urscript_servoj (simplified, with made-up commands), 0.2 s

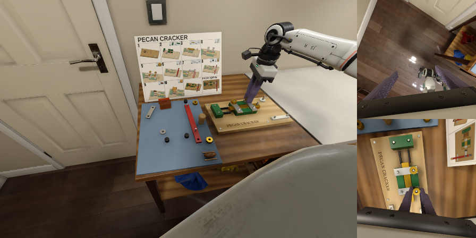R joints 105 81 -103 80 -88 92 124, 417 -570 61, 0 0 -100, 82 -57 0, 24. L joints 146 73 -123 117 113 -102 62, 347 350 190, 0 0 -100, 33 -94 0, 128. Torso joints 319. Base. Head -29 46. Camera 140 -39 439, 61 -34 -72, -49 -87 0
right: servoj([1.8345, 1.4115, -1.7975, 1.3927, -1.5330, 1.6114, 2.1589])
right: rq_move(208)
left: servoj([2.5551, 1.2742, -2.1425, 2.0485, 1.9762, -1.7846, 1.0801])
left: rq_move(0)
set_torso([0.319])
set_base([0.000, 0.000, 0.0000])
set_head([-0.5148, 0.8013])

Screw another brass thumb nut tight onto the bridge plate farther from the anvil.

right: servoj([1.8231, 1.4104, -1.7849, 1.3865, -1.5350, 1.6120, 2.4509])
right: rq_move(188)
set_base([0.000, 0.000, -0.0003])
